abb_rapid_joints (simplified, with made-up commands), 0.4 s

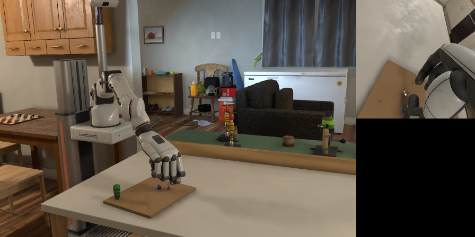R joints 42 68 37 10 52 -55, 750 -513 42, -1 1 -100, 97 -24 -1, 13, tips 24 43 154, 24 91 157, 9 62 105, -14 58 94, -30 55 85. Torso joints 522. Base. Camera 1369 -1549 535, -47 86 -21, 88 47 -3
MoveAbsJ [42.1,67.7,36.8,10.0,52.4,-54.6], v10, fine, tool0;
g_MoveTo 12.7;
Set_thumb [24.3,42.5,154.2];
Set_index [24.4,91.4,156.8];
Set_middle [8.9,61.7,105.0];
Set_ring [-14.1,57.6,94.0];
Set_little [-30.5,55.3,84.5];
Set_torso [521.6];
Set_base [0.0,0.0,0.0];

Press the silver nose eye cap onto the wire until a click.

MoveAbsJ [41.9,67.2,37.7,10.2,51.8,-54.4], v10, fine, tool0;
g_MoveTo 12.2;
Set_thumb [24.4,41.7,154.1];
Set_index [24.3,91.3,155.9];
Set_middle [8.9,62.0,105.9];
Set_ring [-14.2,57.6,94.1];
Set_little [-30.2,55.3,84.5];
